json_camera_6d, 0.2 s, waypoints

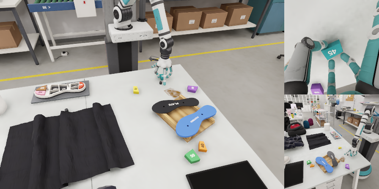R 150 -138 1277, -2 75 66, 95 -19 25, 46, tips 0 -29 147, 113 -36 129, 19 26 147, -19 26 147, -110 -36 131. Base. Camera 765, 2 -75 -66
{"arm": {"position": [0.150, -0.138, 1.277], "rotation": [-0.314, -0.635, 0.706, 0.949, -0.195, 0.248], "gripper": 0.046, "thumb": [0.000, -0.029, 0.147], "index": [0.113, -0.036, 0.129], "middle": [0.019, 0.026, 0.147], "ring": [-0.019, 0.026, 0.147], "little": [-0.110, -0.036, 0.131]}, "base": [0.000, 0.000, 0.000]}

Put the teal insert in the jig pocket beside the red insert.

{"arm": {"position": [0.150, -0.136, 1.278], "rotation": [-0.314, -0.633, 0.707, 0.949, -0.195, 0.247], "gripper": 0.037, "thumb": [0.000, -0.023, 0.147], "index": [0.113, -0.036, 0.129], "middle": [0.016, 0.022, 0.147], "ring": [-0.016, 0.022, 0.147], "little": [-0.114, -0.037, 0.128]}, "base": [0.000, 0.000, 0.000]}
